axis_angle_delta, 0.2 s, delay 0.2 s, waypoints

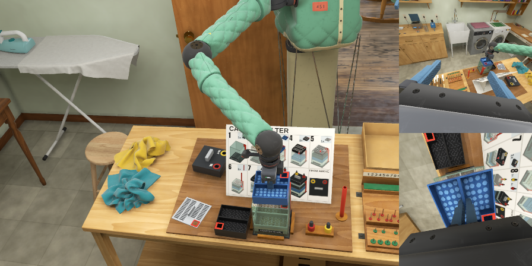R 924 -394 226, -6 0 -100, -97 25 6, 5. L 665 133 705, 75 -51 -43, -61 -78 -14, 110. Base. Camera 1973 -524 1394, -76 -6 -64, 3 99 -14

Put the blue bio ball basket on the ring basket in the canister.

right position: 0.2 0.2 -0.8; rotation: 0.16 0.12 0.98 0.5; gripper: 0.0
left position: 0.0 0.0 0.0; rotation: -0.76 -0.63 -0.13 0.1
base: 0.0 0.0 0.0
